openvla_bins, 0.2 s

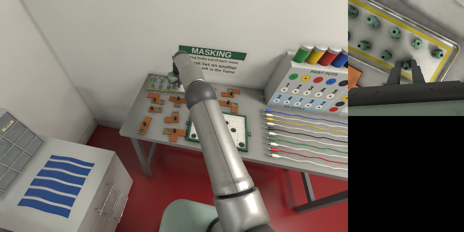R 15 -177 1001, -9 42 90, 92 -30 24, 21. Camera 703, 0 -61 -79

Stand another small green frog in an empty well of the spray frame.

128 119 116 128 128 128 37
